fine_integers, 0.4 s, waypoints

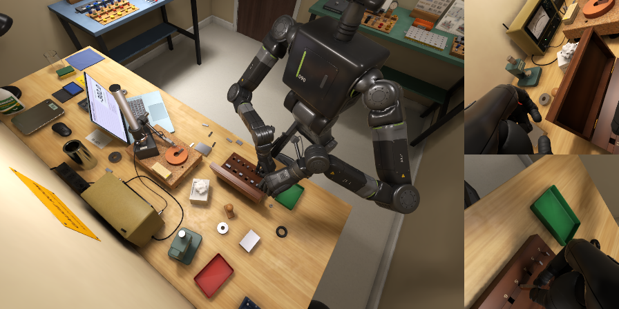R 320 73 827, 31 -21 -93, -32 90 -31, 0, tips 16 37 125, 17 52 126, 6 44 66, -10 41 59, -22 41 53. L 391 195 962, 0 0 -100, -94 35 0, 10, tips 17 -29 107, 18 -65 108, 7 -44 74, -10 -40 66, -22 -39 60. Base. Camera 731 359 1712, -35 -41 -84, -81 59 4
31980,7332,82681,-5329,27946,-3931,0,1555,3702,12522,1650,5243,12576,625,4437,6602,-976,4137,5917,-2168,4074,5329,39128,19548,96154,-17938,25766,1,1034,1720,-2908,10670,1771,-6520,10767,657,-4363,7391,-983,-4026,6633,-2159,-3889,5952,0,0,0

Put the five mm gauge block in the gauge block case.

32064,7521,82340,-5590,27695,-4429,82,1651,4561,12288,1736,4952,12432,627,4439,6592,-984,4096,5992,-2144,4078,5313,39131,19572,96149,-17941,25764,2,1043,1714,-2856,10714,1766,-6562,10758,657,-4363,7308,-987,-4029,6587,-2137,-3882,5952,-12,-16,-1
